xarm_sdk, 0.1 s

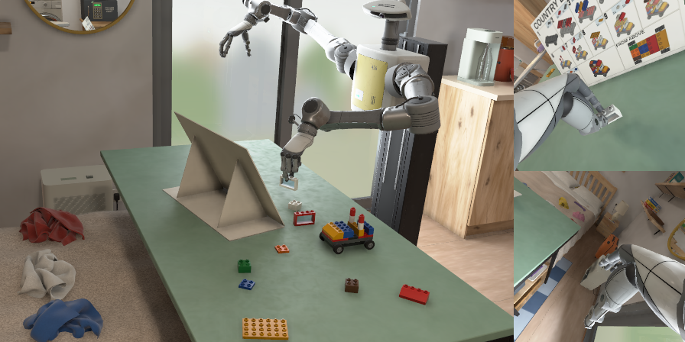R 510 -446 332, 0 0 -100, 100 0 0, 104, tips 9 -10 133, 25 112 135, 6 113 135, -11 113 131. L 621 380 70, 0 0 -100, -84 -54 0, 2, tips 16 -37 134, 17 -62 135, 7 -48 68, -11 -47 60. Base. Camera 1443 2004 749, -37 -86 -34, -92 38 6
right.set_servo_cartesian([509.9, -445.7, 331.7, 179.9, -0.2, 89.9])
right.set_gripper_position(850)
right.move_thumb(8.8, -10.0, 133.1)
right.move_index(24.9, 112.3, 134.9)
right.move_middle(6.5, 112.7, 135.3)
right.move_ring(-11.4, 113.1, 131.3)
left.set_servo_cartesian([621.4, 380.4, 70.4, 179.9, -0.3, -57.1])
left.set_gripper_position(17)
left.move_thumb(16.4, -36.9, 133.5)
left.move_index(17.3, -62.0, 134.9)
left.move_middle(7.2, -48.4, 67.7)
left.move_ring(-10.9, -46.8, 60.2)
base.move(0.0, 0.0, 0.0)

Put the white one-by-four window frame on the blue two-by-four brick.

right.set_servo_cartesian([510.0, -445.7, 331.6, 180.0, -0.1, 89.9])
right.move_thumb(8.8, -9.9, 133.1)
right.move_index(24.9, 112.2, 134.9)
right.move_middle(6.5, 112.7, 135.4)
right.move_ring(-11.4, 113.0, 131.4)
left.set_servo_cartesian([621.5, 380.7, 76.3, 179.9, -0.3, -57.1])
left.set_gripper_position(0)
left.move_thumb(19.9, -67.5, 119.8)
left.move_index(23.2, -31.8, 119.8)
left.move_middle(7.2, -48.3, 67.6)
left.move_ring(-10.9, -47.0, 60.2)
base.move(0.3, -0.1, 0.0)
